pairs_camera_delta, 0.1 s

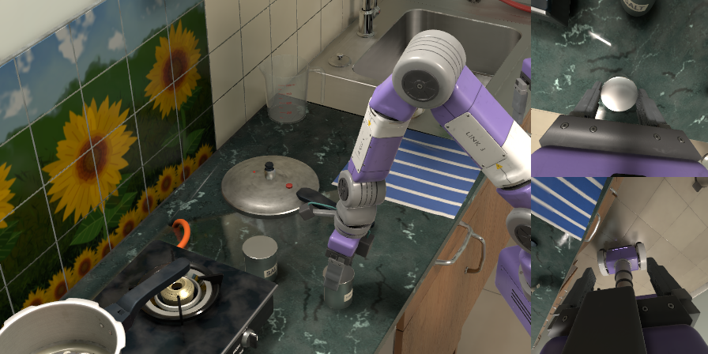R 571 -134 1835, 3 80 60, 97 -18 19, 94. L 143 185 1733, -13 75 65, 43 -55 72, 61. Camera 1264, -4 -80 -60

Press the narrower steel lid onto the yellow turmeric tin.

R: position x=-1 y=+0 z=+1 rotation rx=+0.0 ry=+0.0 rz=-0.1 | L: position x=+0 y=+4 z=+3 rotation rx=-0.1 ry=+0.3 rz=-0.4 grip=-10
